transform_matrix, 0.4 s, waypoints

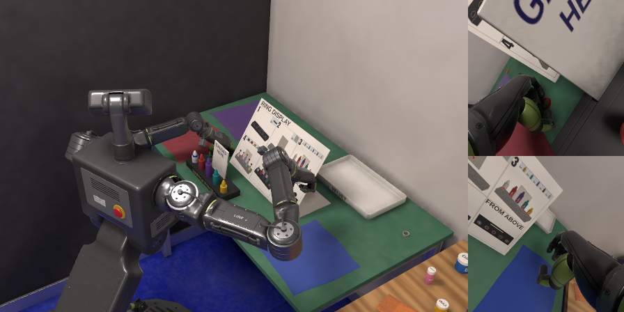R 401 -406 184, 0 -10 -100, 93 -38 4, 17, tips 17 25 106, 17 69 107, 6 43 74, -10 40 66, -21 40 59. L 620 83 -4, 10 8 -99, -69 73 -1, 18, tips 16 -23 106, 17 -70 107, 6 -43 74, -10 -40 66, -22 -39 59. Base. Camera -847 -1016 1347, 66 47 -59, 58 -81 1
right matrix: 0.379 0.926 0.003 0.401 0.921 -0.377 -0.097 -0.406 -0.088 0.040 -0.995 0.184; gripper: 0.017; thumb: 0.017 0.025 0.106; index: 0.017 0.069 0.107; middle: 0.006 0.043 0.074; ring: -0.010 0.040 0.066; little: -0.021 0.040 0.059
left matrix: -0.719 -0.688 0.097 0.620 -0.684 0.726 0.076 0.083 -0.123 -0.012 -0.992 -0.004; gripper: 0.018; thumb: 0.016 -0.023 0.106; index: 0.017 -0.070 0.107; middle: 0.006 -0.043 0.074; ring: -0.010 -0.040 0.066; little: -0.022 -0.039 0.059
base: 0.000 0.000 0.000

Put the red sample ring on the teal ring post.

right thumb: 0.016 0.025 0.107; ring: -0.010 0.041 0.065; little: -0.021 0.039 0.059
left matrix: -0.719 -0.688 0.095 0.619 -0.684 0.725 0.078 0.084 -0.123 -0.009 -0.992 -0.005; gripper: 0.012; thumb: 0.017 -0.028 0.107; index: 0.018 -0.065 0.107
